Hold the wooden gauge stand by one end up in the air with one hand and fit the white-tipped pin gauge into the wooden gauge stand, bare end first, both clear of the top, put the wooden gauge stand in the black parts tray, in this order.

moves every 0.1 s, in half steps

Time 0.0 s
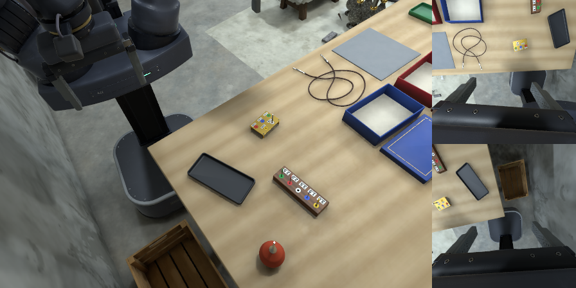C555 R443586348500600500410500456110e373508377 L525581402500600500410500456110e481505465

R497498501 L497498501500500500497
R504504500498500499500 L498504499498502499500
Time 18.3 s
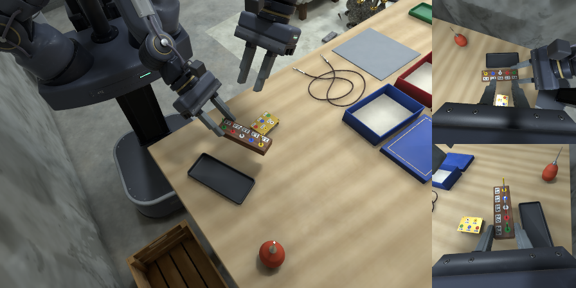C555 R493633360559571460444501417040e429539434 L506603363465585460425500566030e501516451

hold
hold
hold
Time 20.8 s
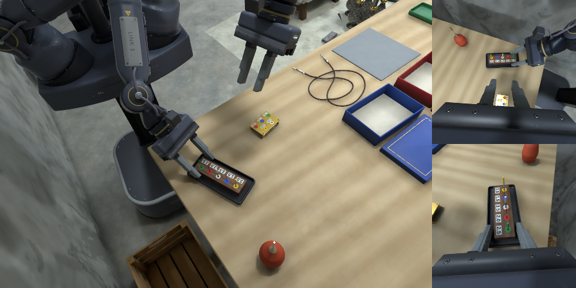C555 R477650344558571460444499417049e440558427 L506603363465585460425500566030e501516451

hold
hold
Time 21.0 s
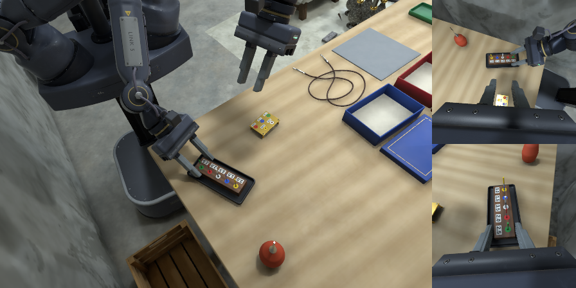C555 R477651344558571460444499417045e440558427 L506603363465585460425500566030e501516451

hold
R497494501
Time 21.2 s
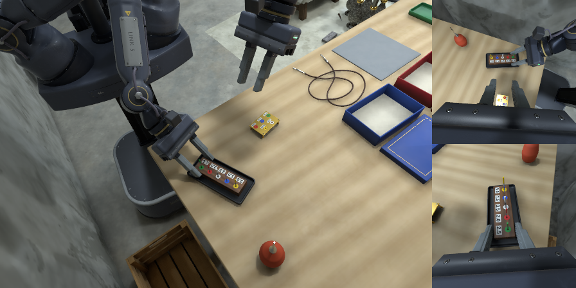C555 R477651344558571460444499417045e440558427 L506603363465585460425500566030e501516451

R497490501
R497480503500500500504
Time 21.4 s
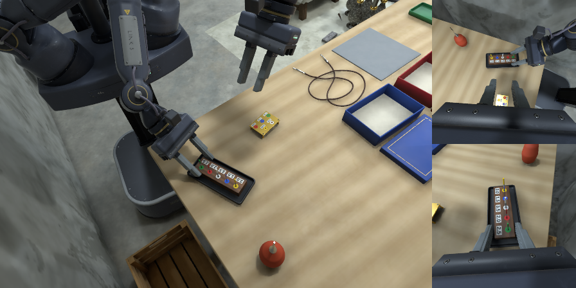C555 R477650344558571460444499417045e440557427 L506603363465585460425500566030e501516451

R491468505
R485452509500500500512e483458510
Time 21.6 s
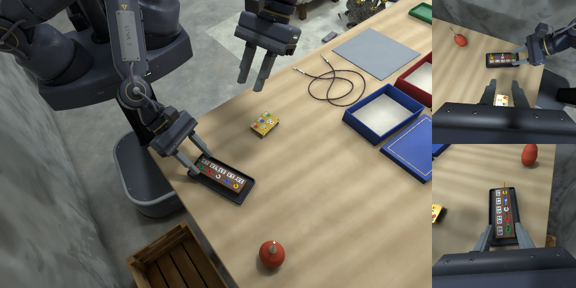C555 R476646345558571460444499417049e438554427 L506603363465585460425500566030e501516451

R479438513e474446515
R472428518500500500509e464432517
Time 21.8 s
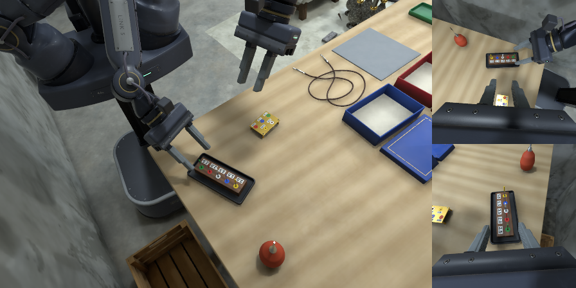C555 R474640346558571460444499417057e436548429 L506603363465585460425500566030e501516451

R467424520e455426517
R470432519500500500504e456434516
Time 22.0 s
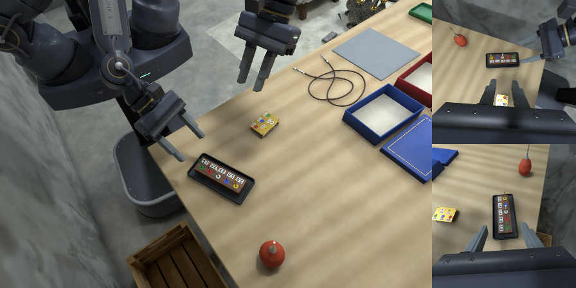C555 R472634347558571460444499417066e431540431 L506602363465585460425500566030e501516451

R476448516
R484470511
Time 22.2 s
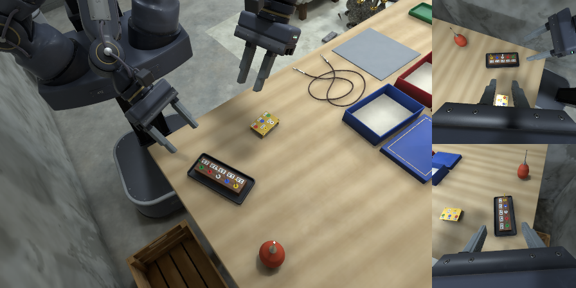C555 R468626350558571460444499417070e426534433 L506602363465585460425500566030e501516451

R493488506
hold
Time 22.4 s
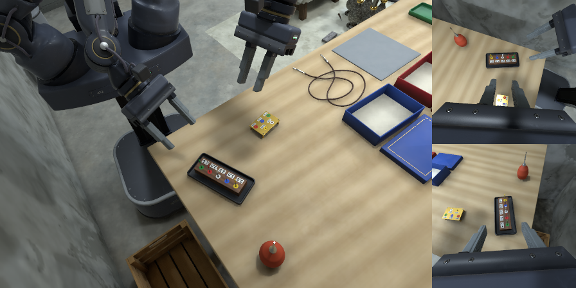C555 R468624350558571460444499417070e425532433 L506603363465585460425500566030e501516451

R498498499
hold
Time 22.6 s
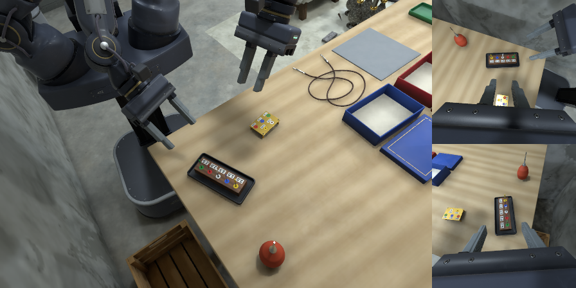C555 R468624350558571460444499417070e425532433 L506603363465585460425500566030e501516451

hold
hold
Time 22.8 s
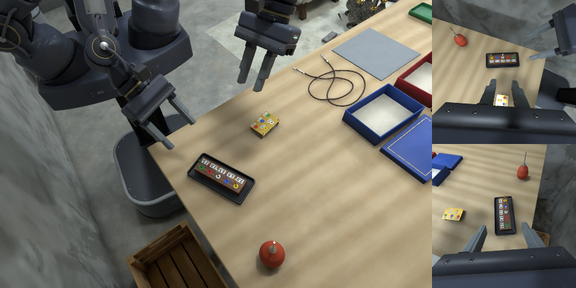C555 R468624350558571460444499417070e425532433 L506603363465585460425500566030e501516451

hold
hold
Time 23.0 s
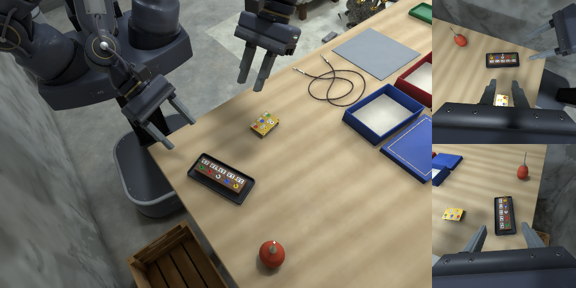C555 R468624350558571460444499417070e425532433 L506603363465585460425500566030e501516451

hold
hold
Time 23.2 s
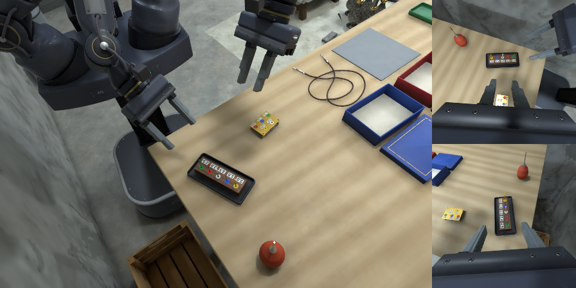C555 R468624350558571460444499417070e425532433 L506603363465585460425500566030e501516451

done
